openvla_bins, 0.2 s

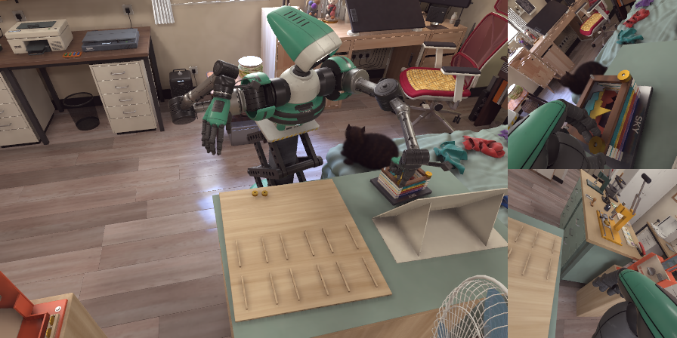R -101 -93 1039, 0 75 66, -27 64 -72, 96, tips 15 -12 123, 21 106 124, 4 106 125, -13 107 122, -28 104 102. L 558 47 1195, 1 75 66, -32 63 -71, 22, tips 15 -29 125, 23 -66 125, 6 -66 125, -10 -40 66, -22 -39 60. Base. Camera 925, 0 -75 -66

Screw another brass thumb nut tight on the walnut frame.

128 128 128 128 128 128 255 128 128 128 128 128 128 128 128 128 128 128 128 128 128 128 128 128 128 128 129 129 37 128 125 128 128 131 128 128 131 128 128 128 128 128 128 128 128 128 128
